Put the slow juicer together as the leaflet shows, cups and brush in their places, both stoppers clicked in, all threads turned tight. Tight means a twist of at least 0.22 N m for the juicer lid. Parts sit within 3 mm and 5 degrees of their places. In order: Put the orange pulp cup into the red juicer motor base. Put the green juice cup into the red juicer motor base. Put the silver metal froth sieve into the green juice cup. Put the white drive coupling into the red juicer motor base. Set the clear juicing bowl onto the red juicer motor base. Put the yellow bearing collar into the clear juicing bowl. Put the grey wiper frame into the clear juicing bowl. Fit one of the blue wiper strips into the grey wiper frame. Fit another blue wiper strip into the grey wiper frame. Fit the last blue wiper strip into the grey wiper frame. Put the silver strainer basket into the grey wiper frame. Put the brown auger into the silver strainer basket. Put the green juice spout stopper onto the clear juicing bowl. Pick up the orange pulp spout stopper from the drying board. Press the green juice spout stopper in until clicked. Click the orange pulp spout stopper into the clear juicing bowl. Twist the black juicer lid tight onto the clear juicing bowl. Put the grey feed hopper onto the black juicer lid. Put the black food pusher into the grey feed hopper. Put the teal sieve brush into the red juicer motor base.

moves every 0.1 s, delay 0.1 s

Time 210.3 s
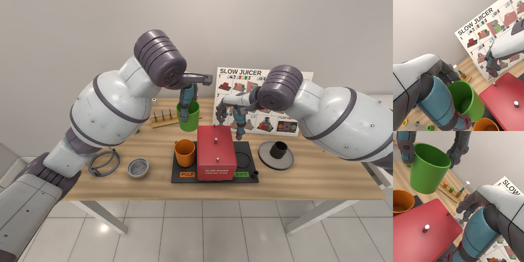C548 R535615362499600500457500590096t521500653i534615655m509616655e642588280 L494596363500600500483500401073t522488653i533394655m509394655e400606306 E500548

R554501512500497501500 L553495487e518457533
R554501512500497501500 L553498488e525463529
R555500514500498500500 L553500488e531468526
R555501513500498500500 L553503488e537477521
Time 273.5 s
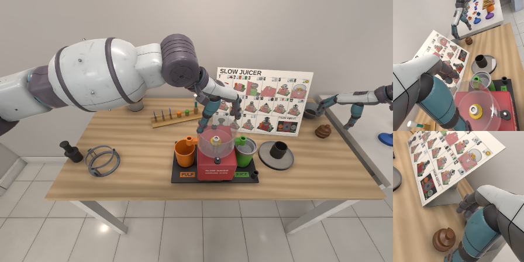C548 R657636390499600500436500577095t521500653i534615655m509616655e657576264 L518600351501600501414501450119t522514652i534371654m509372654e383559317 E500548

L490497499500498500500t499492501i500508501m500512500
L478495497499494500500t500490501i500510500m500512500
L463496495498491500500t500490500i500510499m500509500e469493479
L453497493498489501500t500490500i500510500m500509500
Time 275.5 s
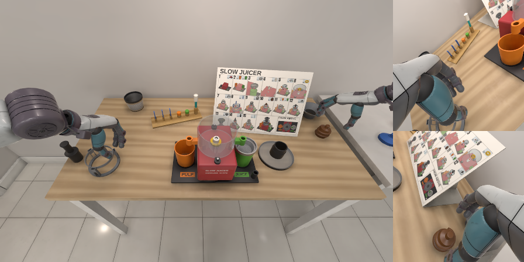C548 R657636390499600500436500577095t521500653i534615655m509616655e657576264 L425621337500599489477489403030t522468653i534417655m509418654e331551246 E500548

L451522493499487502500i500499500
L455521494498489502500
L461519494498490502500
L472519496499493501500
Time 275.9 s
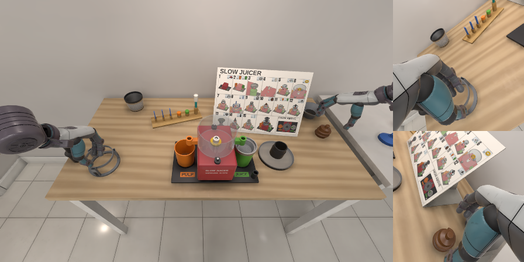C548 R657636390499600500436500577095t521500653i534615655m509616655e657576264 L405630334500599486495486401030t521467653i533417654m509417654e328547233 E500548

L486519498500497501500
L495516499500499501500
hold
L500502500
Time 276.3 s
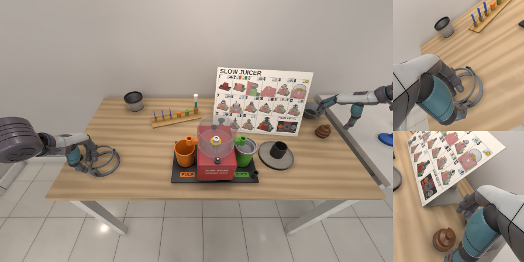C548 R657636390499600500436500577095t521500653i534615655m509616655e657576264 L399637333500599486500486401030t521467653i533417654m509416654e327546230 E500548

hold
hold
L500508500
L499516500
L499520500
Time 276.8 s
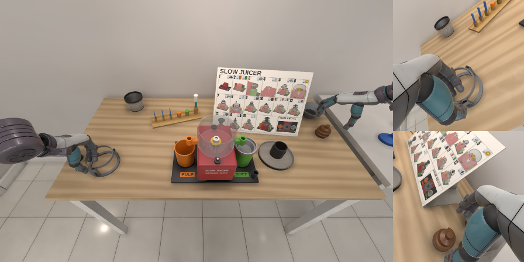C548 R657636390499600500436500577095t521500653i534615655m509616655e656576264 L399638333500599486500486401030t521467653i533417654m509416654e327547230 E500548

L500520501
L500519500
L500516500501499500500
L500510500
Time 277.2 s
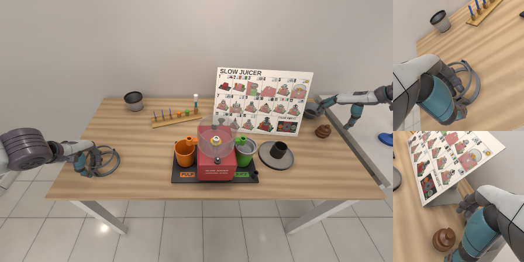C548 R657636390499600500436500577095t521500653i534615655m509616655e657576264 L398647333500599486500486401030t521467653i533417654m509416654e328550232 E500548

hold
hold
hold
Lt500497500i500503500m500503500
Lt500496500i500504500m500505500
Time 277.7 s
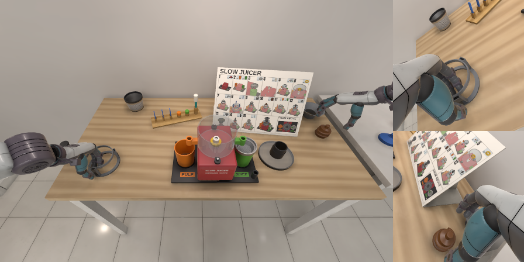C548 R657636390499600500436500577095t521500653i534615655m509616655e657576264 L398649334500599486501486401030t521467653i533417654m509416654e328550233 E500548

Lt500496500i500504500
Lt500496500i500505500m500505500
Lt500497500i500505500m500505500
Lt500497500i500505500m500505500
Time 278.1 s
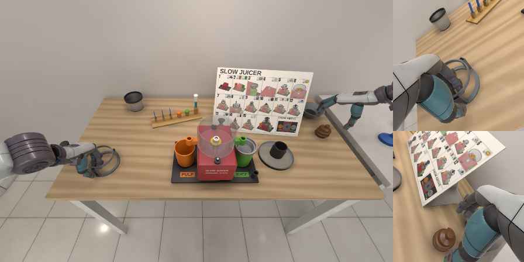C548 R657636390499600500436500577095t521500653i534615655m509616655e657576264 L398649334500599486501486401019t522462653i533423655m509423654e328550233 E500548

Lt500497500i500505500m500505500
Lt500497500i500505500m500505500
Lt500496500i500505500m500505500
Lt499496500i500505500m500505500
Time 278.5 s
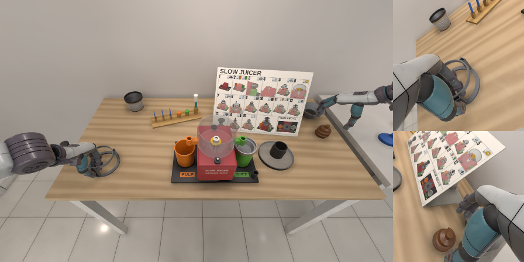C548 R657636390499600500436500577095t521500653i534615655m509616655e657576264 L398649334500599486501486401009t522459653i533429655m509429654e328550233 E500548

Lt499496500m500505500
Lt500499499i500502499m500501499
Lt501494498i499503498m500502498
Lt501489497i499505498m499503498
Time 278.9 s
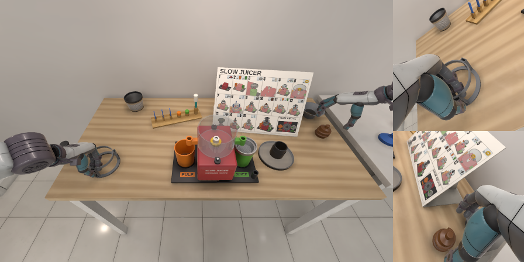C548 R657636390499600500436500577095t521500653i534615655m509616655e657576264 L398649334500599486501486401006t521458653i534432655m509432655e328550233 E500548

L500494500t501488497m499505498
L500484500i499506498
L501471500
L501459500
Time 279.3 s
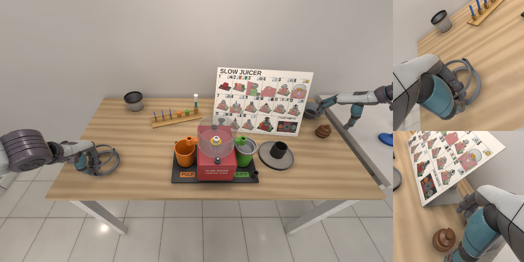C548 R657636390499600500436500577095t521500653i534615655m509616655e657576263 L399645333500599486501486401004t521456653i534432655m509432654e328549232 E500548

L508453500500502500500
L519454501500503500500
L531461502499504500500e501499516
L541469503499505500500
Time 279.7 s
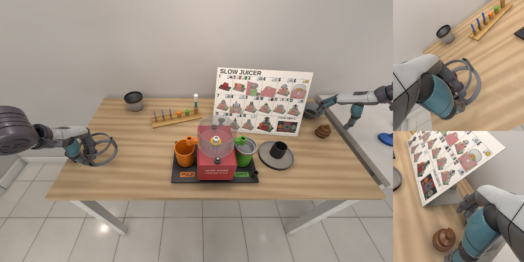C548 R657636390499600500436500577095t521500653i534615655m509616655e657576264 L404626334500599487498487401004t521456653i534432654m509432654e327546230 E500548

L550471504500507500500
L550475503500507500500
L548477502499507500500
L548476502500507500500
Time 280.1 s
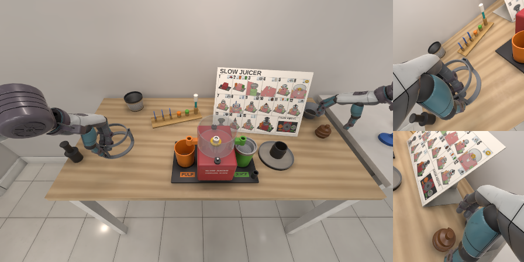C548 R657636390499600500436500577095t521500653i534615655m509616655e656576264 L423614335499599487489487402004t521456653i534432654m508432654e329548243 E500548

L547476503500506500500
L547477503500506500500e518504547
L548477502500507500500e520500548
L548476502500507500500
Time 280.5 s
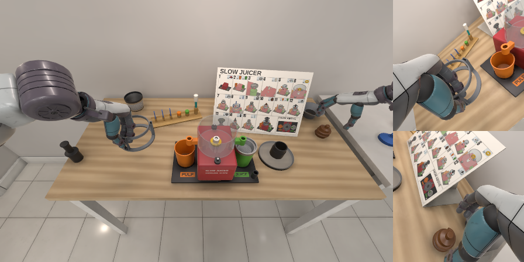C548 R657636390500600500436500577095t521500653i534615655m509616655e657576264 L444604336497599487479487403004t521456653i534432654m508432654e336552262 E500548

L548477502499506500500
L548476503500506499500
L548478503500507499500e533496547
L549481502500507500500e536494547
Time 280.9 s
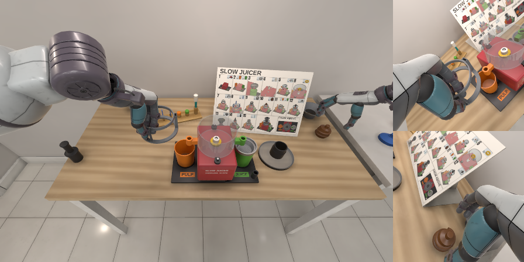C548 R657636390500600500436500577095t521500653i534615655m509616655e657576263 L465594337496599487470487405004t521456653i534432654m508432654e347552283 E500548

L550485502500507500500e538495545
L552489503500507500500e542498544
L553493503500507500500e544499542
L553497502500507499500e544500537
